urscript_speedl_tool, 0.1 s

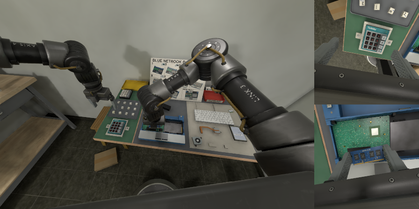R -14 546 332, 1 96 28, 100 -1 -1, 66. L -291 442 387, 0 100 0, 99 0 -13, 110. Base. Camera 608, 0 74 67, 100 0 0

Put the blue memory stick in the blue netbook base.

speedl(in_tool([-0.016, -0.055, 0.073, -0.07, 0.04, 0.20]), a=5) # right
rq_move(124) # right
speedl(in_tool([0.000, 0.000, 0.000, 0.00, 0.00, 0.00]), a=5) # left
rq_move(0) # left
set_base([0.000, 0.000, 0.00])
